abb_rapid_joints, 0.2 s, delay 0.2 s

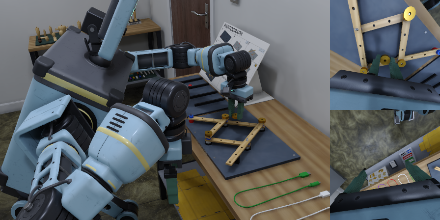R joints 143 81 -79 126 -68 114 -130, 349 -384 231, 0 -1 -100, 0 100 -1, 110. L joints 115 27 -76 86 83 -101 102, 569 140 89, -1 0 -100, -70 72 1, 26. Torso joints 345. Base. Camera 386 -995 744, -6 88 -48, 100 3 -8
T_ROB_R: MoveAbsJ [143.2,81.0,-79.5,125.6,-67.5,113.6,-130.4], vmax, fine, tool0;
T_ROB_R: g_MoveTo 110.0;
T_ROB_L: MoveAbsJ [114.8,27.1,-75.6,85.9,83.5,-101.2,101.7], vmax, fine, tool0;
T_ROB_L: g_MoveTo 25.9;
Set_torso [345.1];
Set_base [0.0,0.0,0.0];

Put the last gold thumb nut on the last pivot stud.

T_ROB_L: MoveAbsJ [115.7,12.5,-76.0,71.0,80.1,-100.2,114.1], vmax, fine, tool0;
T_ROB_L: g_MoveTo 0.1;
Set_base [0.0,0.1,0.0];
